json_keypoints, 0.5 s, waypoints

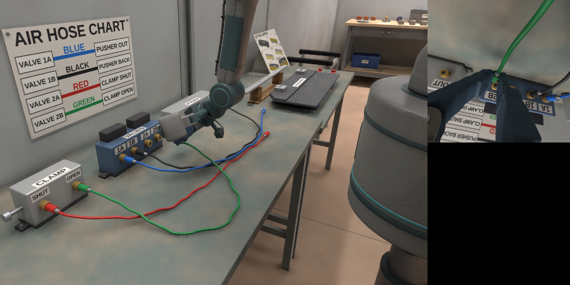R 643 247 911, 65 26 -72, -36 93 0, 13. Base. Camera -148 726 1346, 71 -56 -44, -62 -79 0
{"arm": {"points": [565.5, 215.9, 996.6, 649.4, 231.5, 910.7, 637.5, 261.9, 910.9]}, "base": [0.0, 0.0, 0.000]}

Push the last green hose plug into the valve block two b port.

{"arm": {"points": [575.8, 215.6, 993.8, 655.9, 241.9, 907.9, 647.5, 260.1, 907.9]}, "base": [0.1, 0.0, 0.000]}
